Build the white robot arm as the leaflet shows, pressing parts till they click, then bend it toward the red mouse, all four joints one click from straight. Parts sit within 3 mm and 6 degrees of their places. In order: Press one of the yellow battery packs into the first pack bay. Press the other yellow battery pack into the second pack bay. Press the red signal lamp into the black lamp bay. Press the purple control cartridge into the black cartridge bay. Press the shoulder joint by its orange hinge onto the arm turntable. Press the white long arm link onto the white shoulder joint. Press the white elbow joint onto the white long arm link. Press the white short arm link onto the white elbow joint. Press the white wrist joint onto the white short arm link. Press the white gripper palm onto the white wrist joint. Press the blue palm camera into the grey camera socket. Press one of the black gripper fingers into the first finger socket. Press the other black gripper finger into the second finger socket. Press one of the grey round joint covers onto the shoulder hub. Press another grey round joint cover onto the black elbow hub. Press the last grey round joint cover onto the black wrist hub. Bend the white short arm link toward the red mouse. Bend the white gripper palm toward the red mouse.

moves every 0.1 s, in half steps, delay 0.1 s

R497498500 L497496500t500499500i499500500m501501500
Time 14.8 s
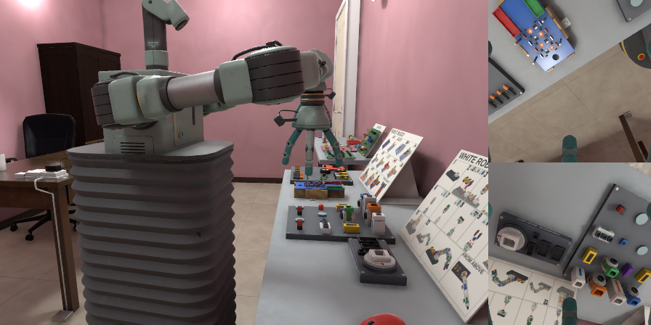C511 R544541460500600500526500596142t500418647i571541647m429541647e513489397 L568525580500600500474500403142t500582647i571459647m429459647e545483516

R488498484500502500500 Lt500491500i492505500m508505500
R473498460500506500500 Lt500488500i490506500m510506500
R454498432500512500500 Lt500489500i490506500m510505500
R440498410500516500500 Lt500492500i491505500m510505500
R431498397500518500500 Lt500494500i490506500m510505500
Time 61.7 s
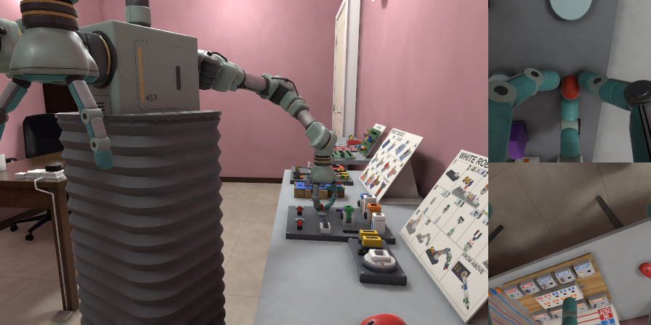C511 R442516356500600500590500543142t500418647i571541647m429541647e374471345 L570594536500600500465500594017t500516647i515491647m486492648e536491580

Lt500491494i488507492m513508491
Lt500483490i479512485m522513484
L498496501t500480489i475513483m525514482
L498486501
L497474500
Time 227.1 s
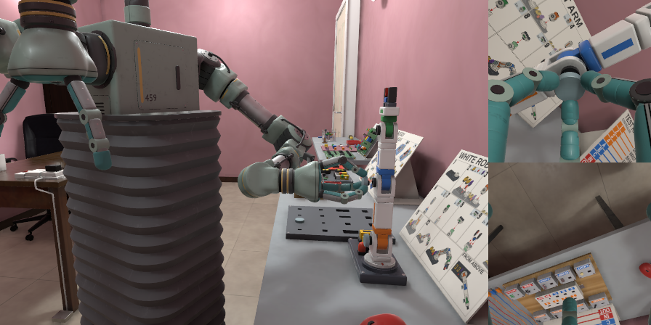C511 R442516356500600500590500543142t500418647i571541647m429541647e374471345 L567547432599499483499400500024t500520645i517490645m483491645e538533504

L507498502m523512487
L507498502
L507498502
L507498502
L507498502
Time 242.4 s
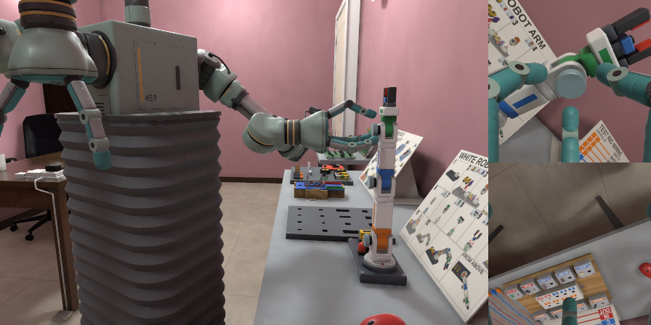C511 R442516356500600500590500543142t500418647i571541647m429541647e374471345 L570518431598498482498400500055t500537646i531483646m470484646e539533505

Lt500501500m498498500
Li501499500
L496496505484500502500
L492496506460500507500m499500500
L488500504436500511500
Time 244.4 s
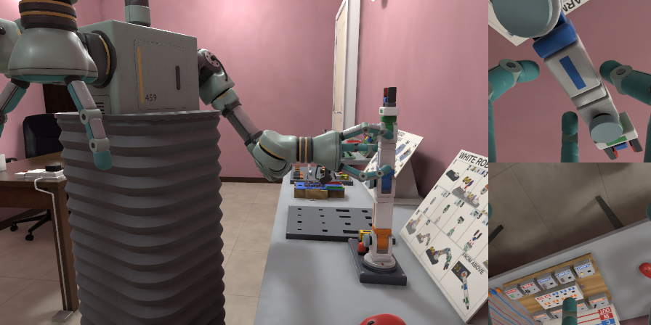C511 R442516356500600500590500543142t500418647i571541647m429541647e374471345 L576528427599500483517500599064t500540647i534480647m465480646e523548504

hold
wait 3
Lt500495500i496502500m504502500
hold
Lt500495500i496502500m504502500
L500498503t500501500i496503500m504502500
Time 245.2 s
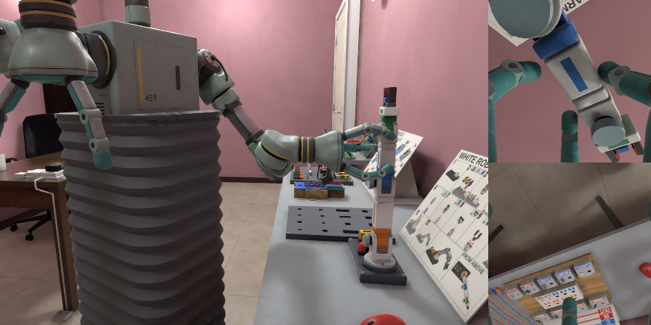C511 R442516356500600500590500543142t500418647i571541647m429541647e374471345 L577528426599500483517500599058t500537647i532481647m468482646e524547504

Li496503500m504502500
Li496502500m504502500
Li496502500m504502500
Li496502500m504502500
Li496502500m504502500
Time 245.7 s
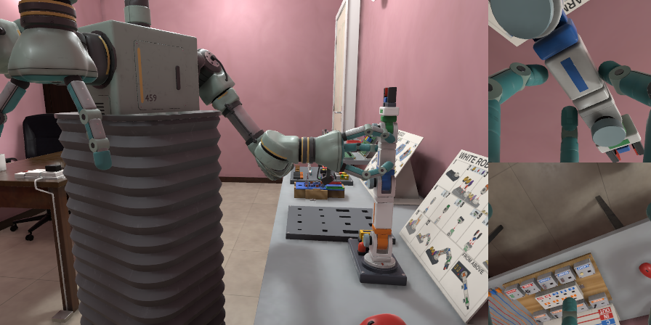C511 R442516356500600500590500543142t500418647i571541647m429541647e374471345 L577528426599500483517500599051t500539647i527485646m473484646e524547504

Li496502500m504502500
Li496502500m504502500
Li496502500m504503500
Li496503500m504503500
Li496503500m504503500
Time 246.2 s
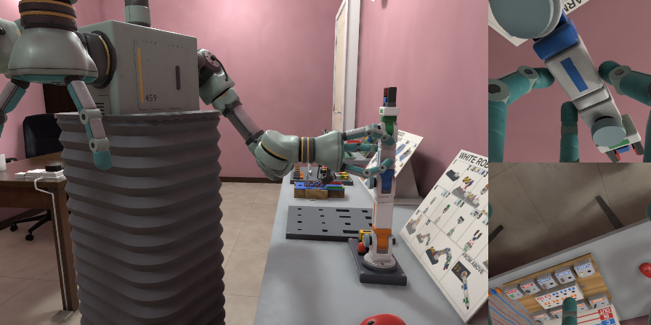C511 R442516356500600500590500543142t500418647i571541647m429541647e374471345 L577528426599500483517500599042t500539647i521488647m479488646e524547504

Li496503500m504502500
Li496502500m504502500
Li496502500m504502500
Li496502500m504503500
Li496502500m504503500
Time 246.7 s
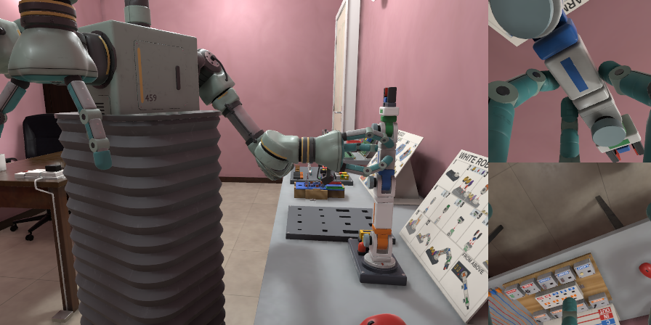C511 R442516356500600500590500543142t500418647i571541647m429541647e374471345 L577528426599500483517500599033t500539647i515491647m485491647e524547504

Li495503500m505503500
Li495503500m505503500
Li500501500m505503500
Li501500499m506504499
Lm506504499
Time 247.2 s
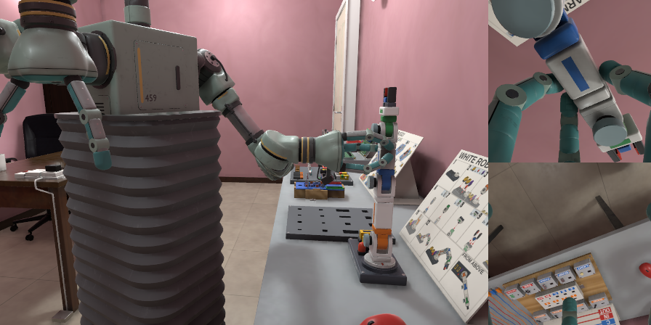C511 R442516356500600500590500543142t500418647i571541647m429541647e374471345 L577528426599500483517500599027t500539647i511493648m490493648e524547504

Lt500494498i492505496m508505495
Lt500482494i479513486m520513484
Lt500471489i469518475m530519472
Lt500468487i470519472m530521470
Li470519472m529520470
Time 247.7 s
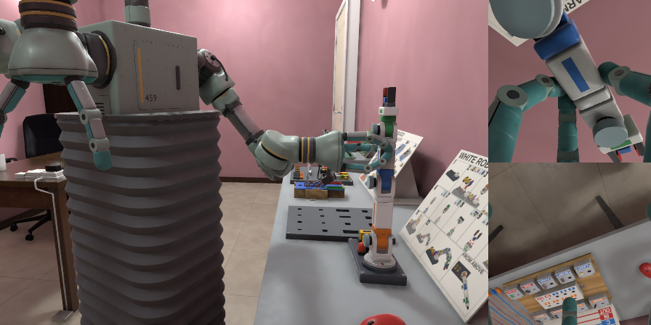C511 R442516356500600500590500543142t500418647i571541647m429541647e374471345 L577528426599500483517500599018t500537646i507495645m496495645e524547504

Lt500470488m529520471
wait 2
L498496504500506500500
L495498506500516500500
L494498509500528500500
L494498512500538500500
L495496514500544500500
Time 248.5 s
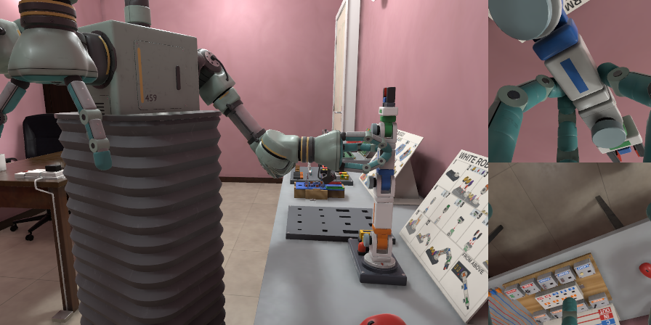C511 R442516356500600500590500543142t500418647i571541647m429541647e374471345 L577528426597500475525500597018t500536646i506495645m496495645e527546509

L495498514500546500500
L497496512500548500500e555436597
L497496512500548500500e551428595
L496498511506538495500e541438572
L495500504518520487500e526462531
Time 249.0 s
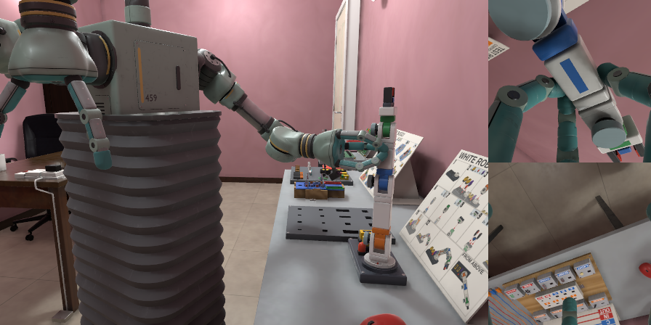C511 R442516356500600500590500543142t500418647i571541647m429541647e374471345 L576528427582500443557499582018t500536646i506494645m496495645e538535530

L493504498526506478500
L491504494531500474500
L488504491534500472500i472519473m531519470
L483504488536502471500
L478506481534502469500m533519469
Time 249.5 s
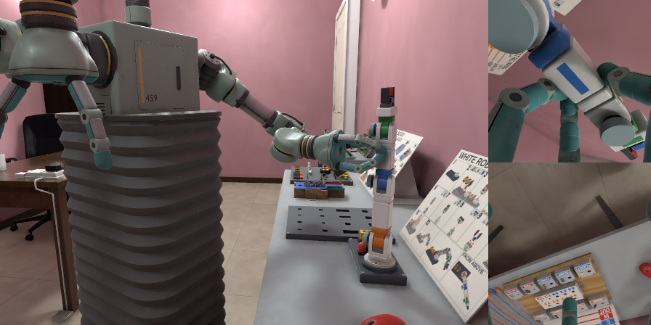C511 R442516356500600500590500543142t500418647i571541647m429541647e374471345 L575529427577500437562476575018t500536646i503494644m493496646e542530533

L474508475534500469500e510492463
L470510470536500468500e507496455
L465512466537500470500e506498451
L461514461537500470500
L460516460536500471500
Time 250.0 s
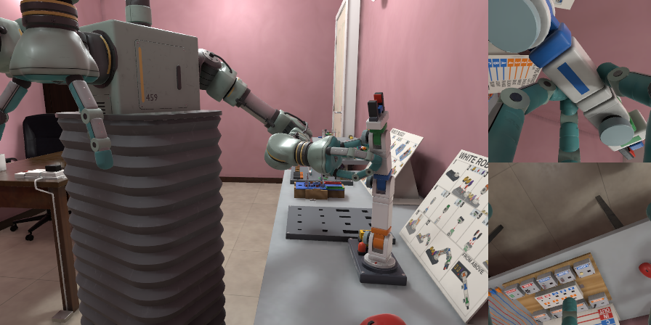C511 R443516356500600500590500543142t500418647i571541647m429541647e374471345 L570532421577500436553446565018t500536646i503494644m493495646e543529526

L460520460534502469500
L460524460534502469500
L461528461534500469500
L463532463536500468500
L466534468536500468500
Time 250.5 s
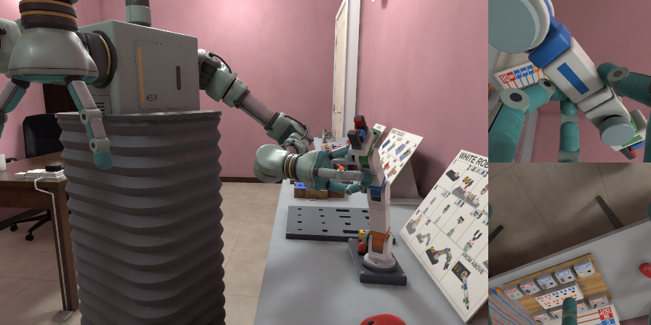C511 R442516356500600500590500543142t500418647i571541647m429541647e374471345 L561539411577500436536417543018t500536646i503494644m493495646e541531514

L470536470536500468500
L472536473536500468500e491500452
L474538475536500468500
L476540478536500471500
L479540478536498471500
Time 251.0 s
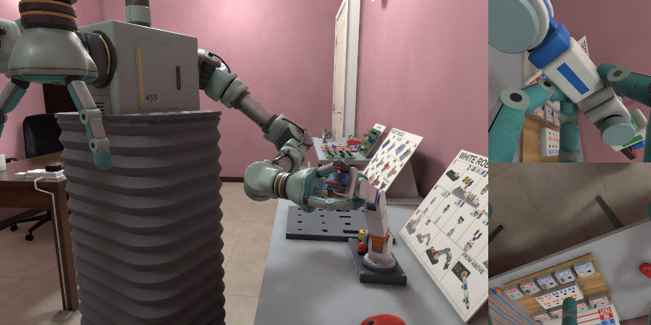C511 R442516356500600500590500543142t500418647i571541647m429541647e374471345 L555549404576499435514403517018t500536646i503494644m493495646e539533504

L481536482531498472500
L485532484528498474500
L489528488524500479500
L490522490520500483500
L495512494515500486500
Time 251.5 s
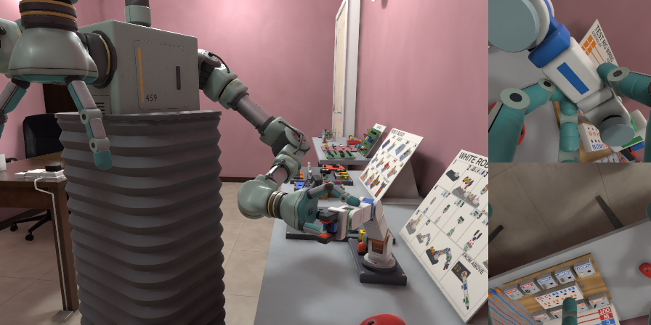C511 R442516356500600500590500543142t500418647i571541647m429541647e374471345 L552558399577500436494400493018t500536646i503494644m493495646e535534497

L498504497
hold
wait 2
Lt500484496i486511489m519511487
Lt500501500i499500500m501500500
Lt500501500i501499500m499499500
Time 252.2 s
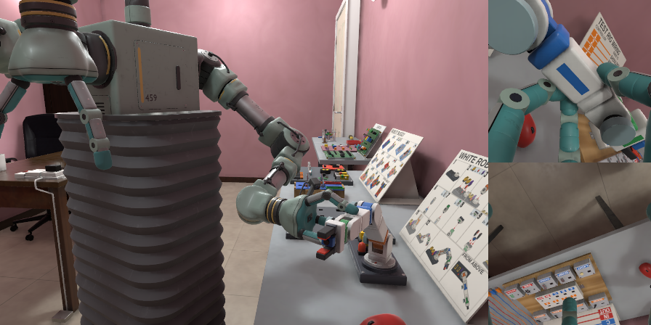C511 R442516356500600500590500543142t500418647i571541647m429541647e374471345 L551561398577500436489401487019t500537646i503493644m492495646e535535495

Lt500502500i502499500m498499500
Lt500503500i503499499m498499499
L500496503t500508500i512496500m491496499
Lt500515501i532486501m476488500
Lt500511500i537484500m475487500
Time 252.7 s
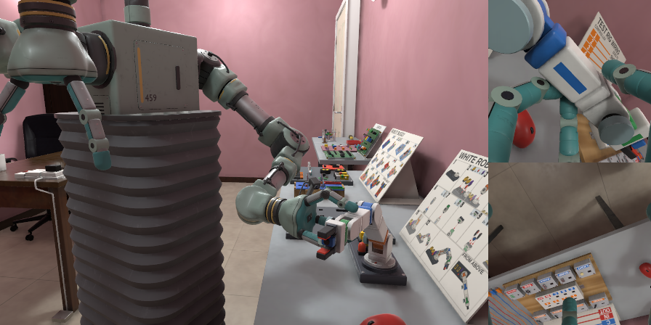C511 R442516356500600500590500543142t500418647i571541647m429541647e374471345 L551560398577500436489402487034t500544646i510489644m486491646e535535495

Lt500504500i526490500m482490500
Lt500497500i508498501m492495500
Lt500495500i498502501
Lt500494500
Lt500493500
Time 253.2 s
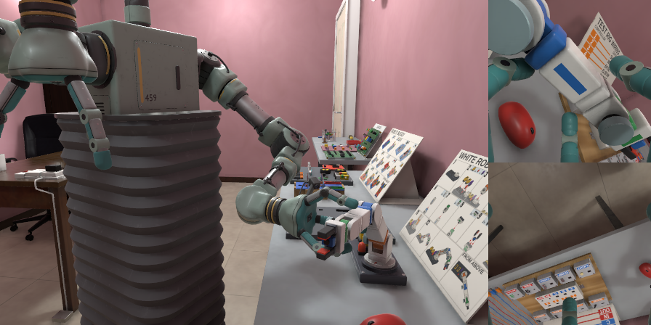C511 R442516356500600500590500543142t500418647i571541647m429541647e374471345 L551560398577500436488402487072t500548646i538478646m465479647e535535495

Lt500494500
hold
hold
L488496511
L471494524e496508508
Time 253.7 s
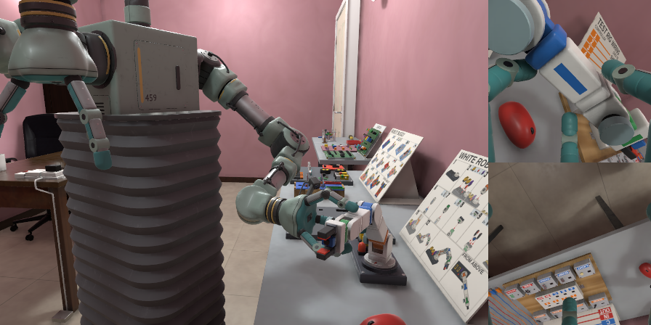C511 R442516356500600500590500543142t500418647i571541647m429541647e374471345 L551560398577500436489402487067t500542646i536479646m465479647e535535495

L452494536494500505500e489520518
L440492537482500516500e480530523
L433492520472500523500
L432488493468500527500
L437490465468500527500
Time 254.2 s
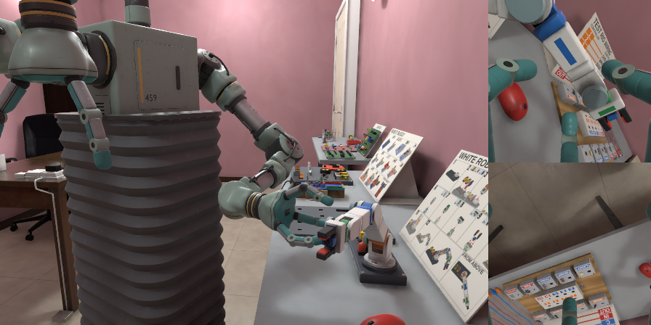C511 R442516356500600500590500543142t500418647i571541647m429541647e374471345 L539559404577500436499400499067t500541646i536479646m465479647e531540499

L443490450467500530500
L450492443467500530500
L456490438467500530500e453512443
L476490438468500527500
L505492436468502527500
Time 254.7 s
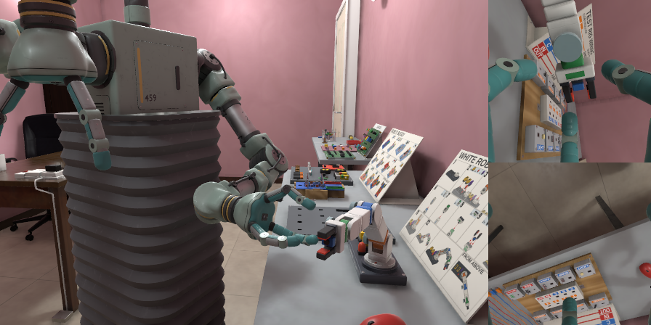C511 R442516356500600500590500543142t500418647i571541647m429541647e374471345 L527557391577501436522406525067t500541646i536479646m465479647e519547490

L533494443474502522500
L546496451
L539496469
L522496486
hold
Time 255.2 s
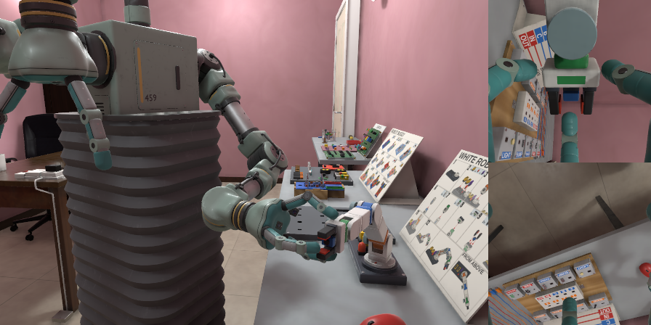C511 R442516356500600500590500543142t500418647i571541647m429541647e375471345 L534557379576501435533413537067t500541646i536479646m465479647e517543481

L500496503
hold
Lt500496500i497502500m504502500
Lt500495500i496502500m504503500
Lt500495500m504503500
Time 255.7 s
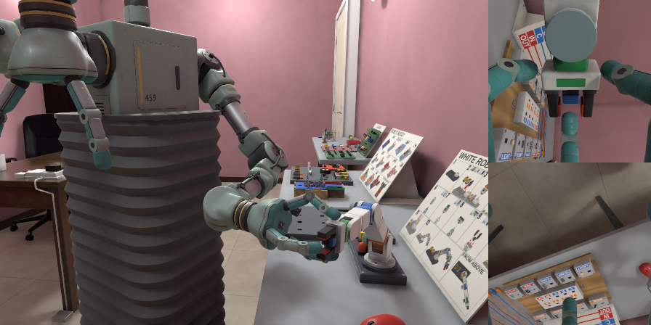C511 R442516356500600500590500543142t500418647i571541647m429541647e374471345 L534557379576501435533413537064t500539647i535480646m466480647e517543480

Lt500495500i496502500m504503500
Lt500501500i496502500m505502500
Li496502500m505502500
Li501500500m505502500
Lm504503500
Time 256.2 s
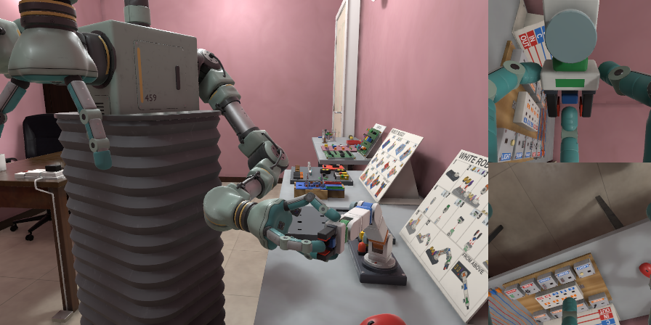C511 R442516356500600500590500543142t500418647i571541647m429541647e374471345 L534557379576502435533413537055t500538647i531482646m473484647e518543480

Lm504503500
Lm504503500
Lm505503500
Lm505503500
Lm505503500
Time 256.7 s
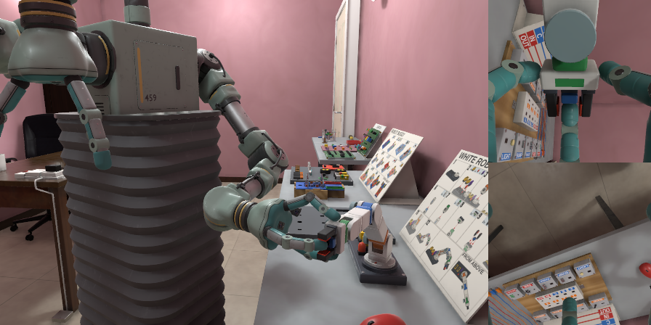C511 R442516356500600500590500543142t500418647i571541647m429541647e374471345 L534557379576501435533413537051t500539647i533481646m479488647e517543480

Lt500499500i499501500m502501499
Lt500490498i489507497m511506494
Lt500482495i478512492m520512488
Lt500478492i473516488m526515483
Lm525514484
Lt500480493
L502500503506498491500m524514485
L504504505512496483500
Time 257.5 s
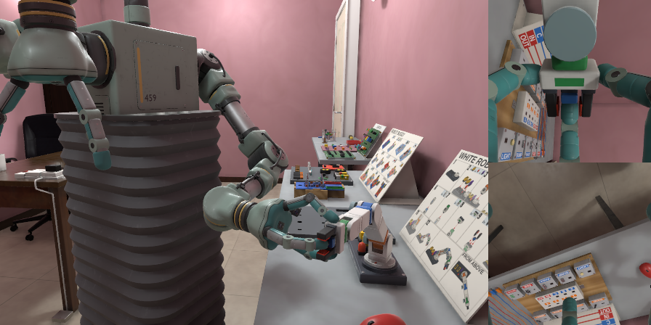C511 R442516356500600500590500543142t500418647i571541647m429541647e375471345 L534557379576501435533413537044t500534646i530482646m482490645e517543480

L504510505522498476500
L505516506528498474500
L506520508533500470500i479517490m526511485e508486487
L507522510536498468500
L508520511539498469500i480519490m528509485
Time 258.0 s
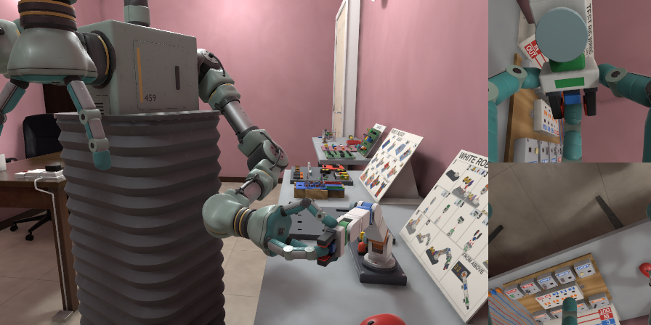C511 R442516356500600500590500543142t500418647i571541647m429541647e375471345 L534560379577499436517404522043t500534646i527481645m480493645e517542478

L510520513539498469500
L511518514539498469500
L512516516537498470500i480520490m527509485
L512512516534500472500
L514510515529500476500
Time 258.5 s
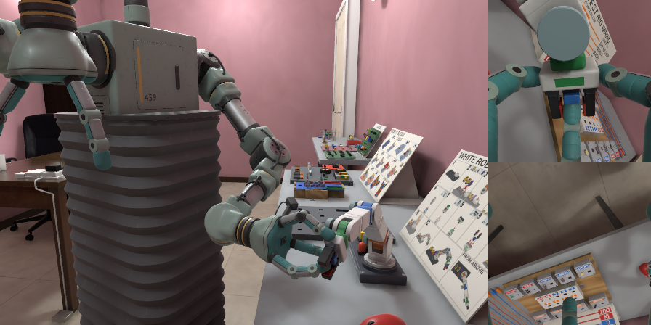C511 R442516356500600500590500543142t500418647i571541647m429541647e375471345 L535565380577499436492401492043t500534646i527481646m481492645e519540477

L511506514523498480500
L510502513518498484500i480521489m527508485
L507500510
hold
L501492502490500507500e500496493
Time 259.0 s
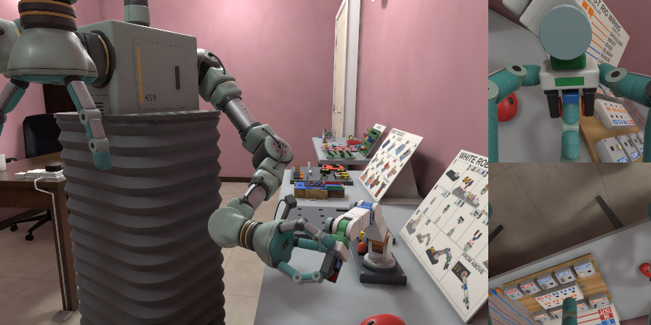C511 R442516356500600500590500543142t500418647i571541647m429541647e375471345 L537568382577500436479406475043t500534646i529482646m482491645e520539477

L500488500481500514500e498498494
L500488500482500513500
Li476519488m523510487
hold
hold
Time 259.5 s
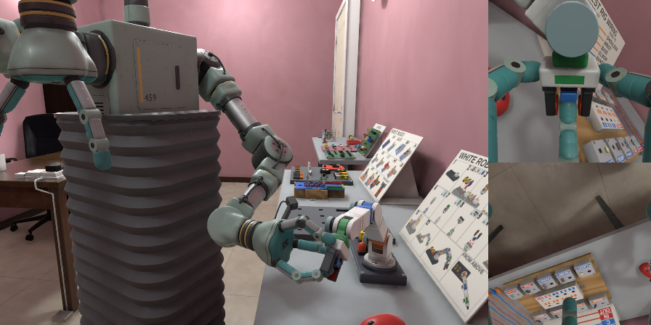C511 R442516356500600500590500543142t500418647i571541647m429541647e375471345 L536567381577500436486403483043t500534646i532484646m485489645e520539477

Lt500490497i486509495m511505494
Lt500499500i500500501m501500500
Lt500502500i501500500m499499500
Lt500503500i502499500m498499500
Lt500504500i503499500m498499500
Lt500508500i507497500m490494500
Lt500508500i507496500m480489500
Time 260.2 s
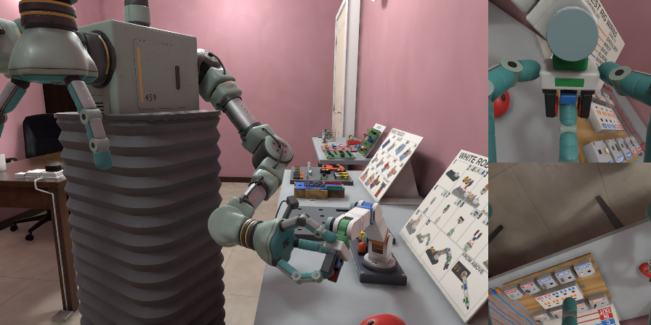C511 R442516356500600500590500543142t500418647i571541647m429541647e375471345 L537567382577499436485402483052t500539646i535482646m480487646e520539477

Lt500504500i503497500m480490500
Lt500499500i499499500m489495500
hold
L492496509
L477496520
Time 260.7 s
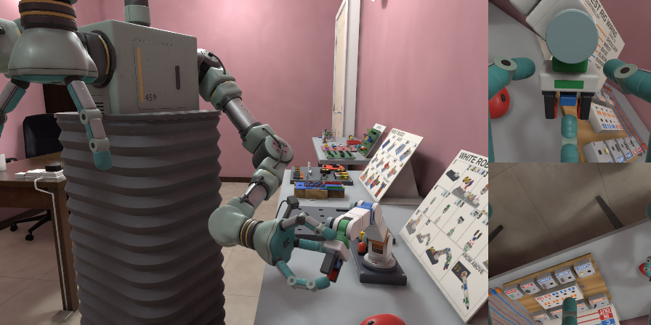C511 R442516356500600500590500543142t500418647i571541647m429541647e374471345 L537566382577499436485402483071t500543646i538478646m462478646e520539477

L459496538i499500500
L443492557
L447478572
L465460583
L485450581e527506557
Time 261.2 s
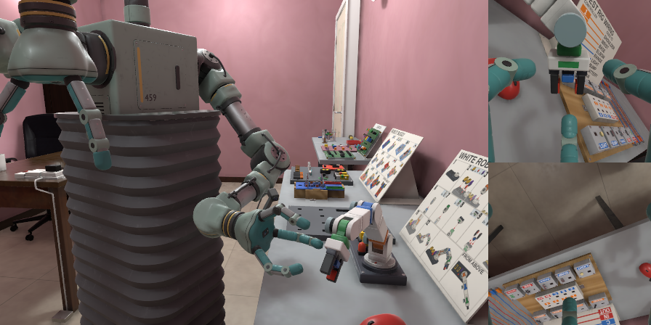C511 R442516356500600500590500543142t500418647i571541647m429541647e374471345 L527564393577500436486402483071t500543646i538478646m462478646e519544485

L496454568e527498547
L499466546
L500482523
L499492508
hold
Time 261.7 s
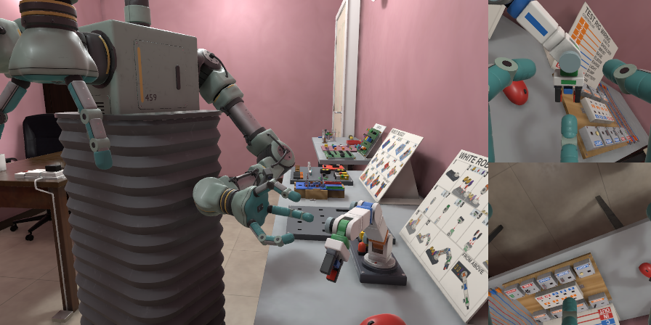C511 R442516356500600500590500543142t500418647i571541647m429541647e374471345 L526557404577500436486402483071t500543646i538478646m462478646e524544495

hold
hold
hold
hold
hold
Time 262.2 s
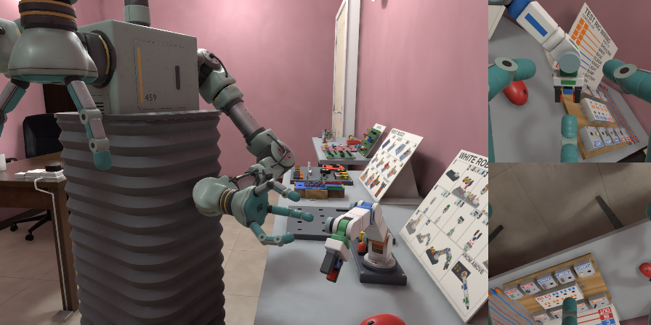C511 R442516356500600500590500543142t500418647i571541647m429541647e374471345 L526557404577499436485402483071t500543646i538478646m462478646e524544495

hold
hold
hold
hold
hold
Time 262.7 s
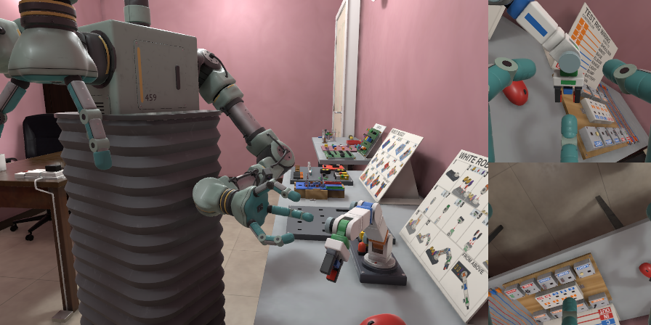C511 R442516356500600500590500543142t500418647i571541647m429541647e374471345 L526557404577499436485402483071t500543646i538478646m462478646e524545495

done
